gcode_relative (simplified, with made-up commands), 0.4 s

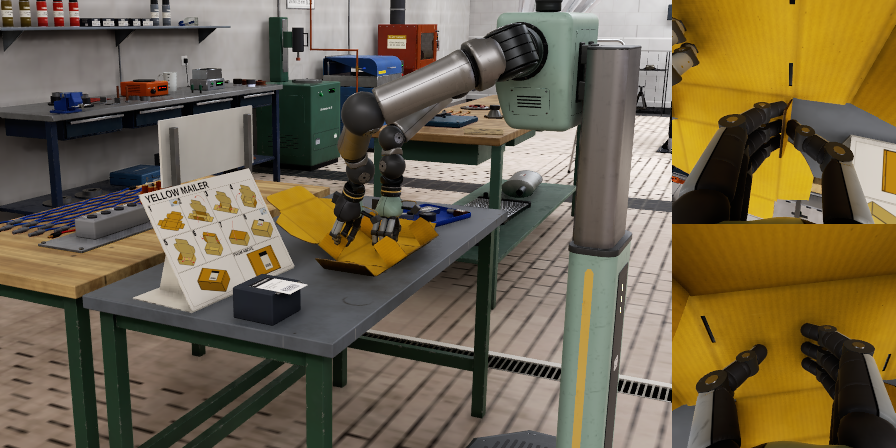R 497 -52 22, 0 7 -100, -1 100 7, 39, tips 0 -29 145, 23 28 147, 0 28 147, -23 28 146. L 573 107 68, 38 -20 -90, 7 98 -19, 0, tips 0 10 144, 23 -5 145, 0 -5 145, -23 -5 147. Base. Camera -503 2035 661, 48 -85 -24, -87 -49 0

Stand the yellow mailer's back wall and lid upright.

T1 G91 G1 X0.0 Y0.0 Z0.0 A0.0 B0.0 C0.0 S43.4
T2 G91 G1 X-24.8 Y0.0 Z-15.0 A0.0 B-0.7 C0.1 S0.6
